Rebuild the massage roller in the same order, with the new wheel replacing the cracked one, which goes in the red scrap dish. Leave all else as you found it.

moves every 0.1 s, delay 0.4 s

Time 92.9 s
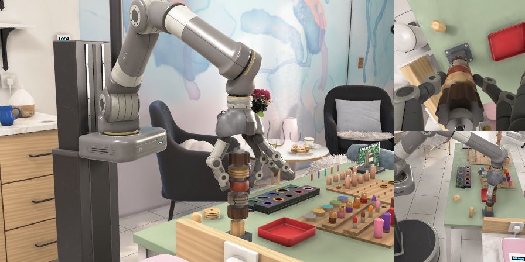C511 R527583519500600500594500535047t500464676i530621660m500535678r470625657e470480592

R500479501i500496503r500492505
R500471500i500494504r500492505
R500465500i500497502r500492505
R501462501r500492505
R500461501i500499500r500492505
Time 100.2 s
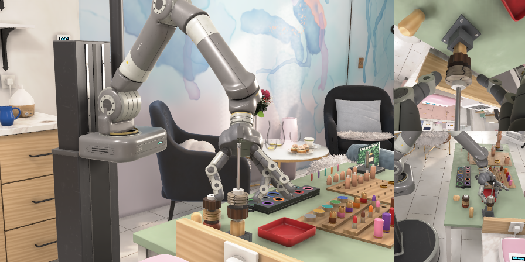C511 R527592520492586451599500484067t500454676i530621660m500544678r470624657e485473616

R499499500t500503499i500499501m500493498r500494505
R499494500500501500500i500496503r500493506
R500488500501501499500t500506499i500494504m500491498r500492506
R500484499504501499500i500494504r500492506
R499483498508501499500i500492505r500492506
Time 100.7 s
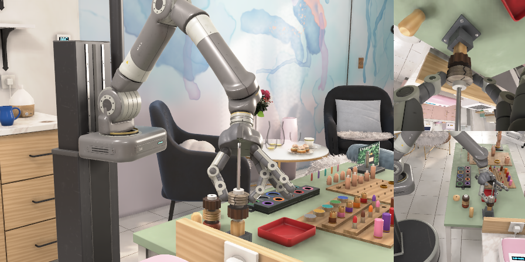C511 R527592520492587451599500484047t500464676i530620662m500534678r470622659e484473616

R499481498512500498500i500492505r500492505
R499479497516500497500t500505499i500492505r500492505
R499478497518500497500i500492505r500493504
R500479497518500497500i500493504r500493504
R500478497518500497500
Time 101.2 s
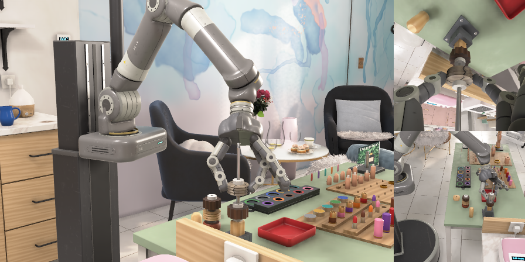C511 R527583520493592460598500482046t500464676i530609668m500533678r470610668e478470614

R500479497518500497500
R500481497517500497500
R500482497515500498500
R500478499510500498500
R500474500506501499500
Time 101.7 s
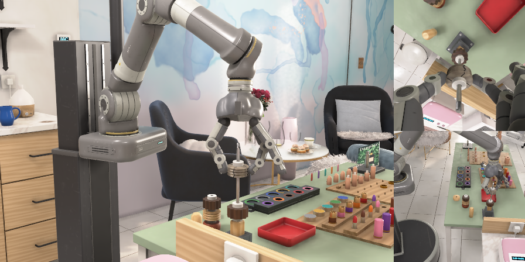C511 R527573519498599489598500483046t500464676i530601674m500533678r470601673e474473604

R499467500
R500465500
R501468501
R504476504
R512492510499500500500
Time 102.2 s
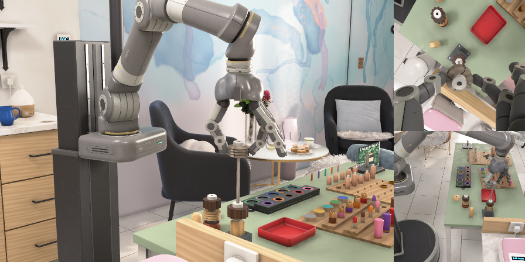C511 R527560519502600508598500482045t500464676i530600674m500533678r470601674e473478596

R520508516
R526522522499500501500
R528531523498500501500
R529535524497500500500
R528535524
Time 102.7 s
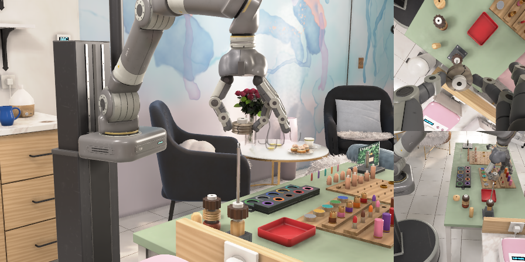C511 R532549523502600507598499482045t500464676i530600674m500533678r470601674e474477598

R527536523498499500500
R527538522498499500500
R526539522498500500500
R524540520
R521543517498500500500
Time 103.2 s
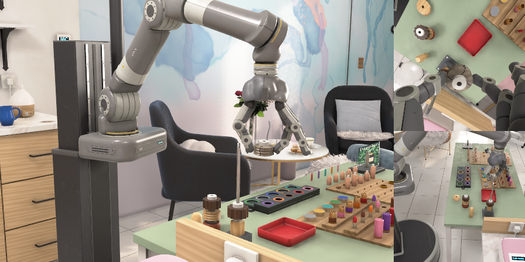C511 R547568535501600504598500482045t500464676i530600674m500533678r470601674e481478603

R518545515
R515546513
R511547509499500499500
R507546506
R504542504
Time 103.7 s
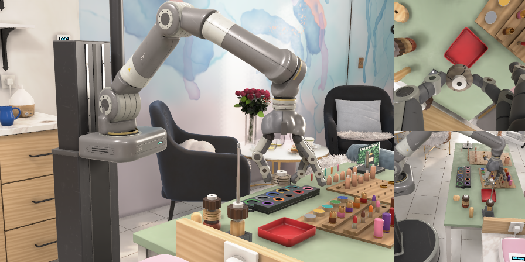C511 R559589544500600501598501482045t500464676i530600674m500533678r470601674e489483603

R501531501
R500519500
R500508500
hold
hold
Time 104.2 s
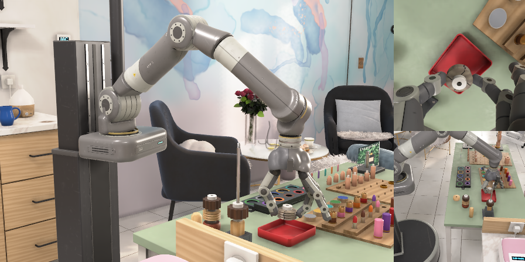C511 R564615548500600500598500482045t500464676i530600674m500533678r470601674e498494600

hold
R500504502
R500508503
R500512502499500501500
R500513501
R500512500
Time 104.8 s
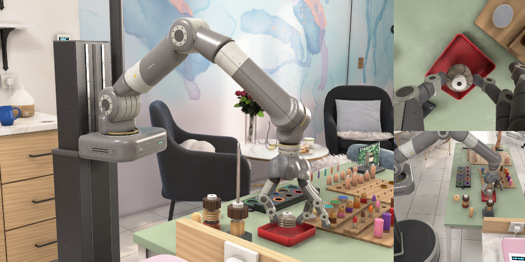C511 R564617548500600500598500482045t500464676i530600674m500533678r470601674e499495599

R500508499
R500504500
hold
hold
hold
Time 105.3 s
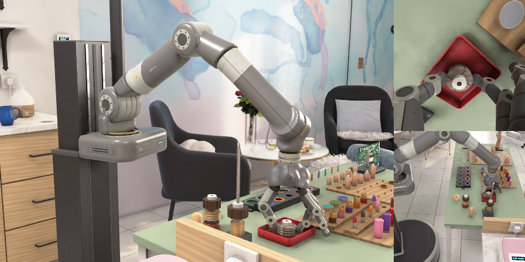C511 R564624549500600499598500482045t500464676i530600674m500533678r470601674e501498599

Rt500503499m500496499
Rt500501500m500499500
Rt500498500m500502500
Rt500497500m500503500
Rt500496500m500504500
Rt500496500
Ri500511494r500511494
Ri500516490m500502500r500516490
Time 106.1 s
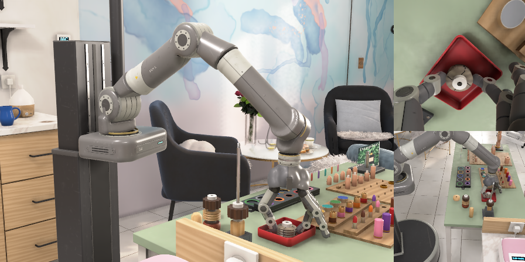C511 R564624549500600499598500482048t500463676i530600674m500534678r470601674e501498599

R500498500i500516489r500516489
R500494500i500513490r500512491
R500488500i500510492r500510492
R499483500i500507494
R500482500
R500486500i500502498r500502498
